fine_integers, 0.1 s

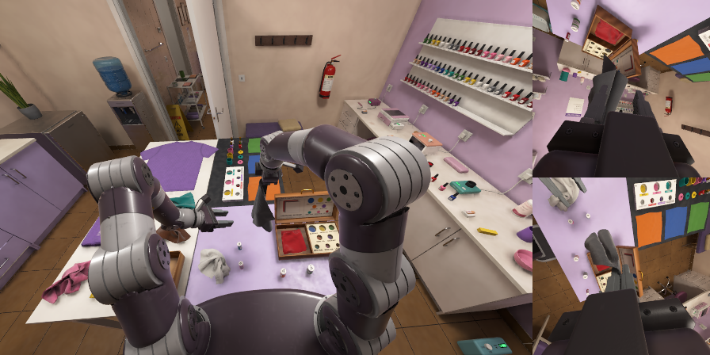R 480 -34 1380, 35 7 -94, 94 0 35, 6. L 443 136 1197, 35 -70 -62, 89 45 -1, 47. Base. Camera 24 -4 1856, 70 -4 -71, -6 -100 0
47964,-3408,138033,20412,20720,4436,596,44339,13599,119742,12060,19724,-5924,4732,0,0,0

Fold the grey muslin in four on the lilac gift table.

47964,-3403,138036,20404,20727,4434,4,44339,13607,119742,12059,19723,-5927,4732,-22,6,0
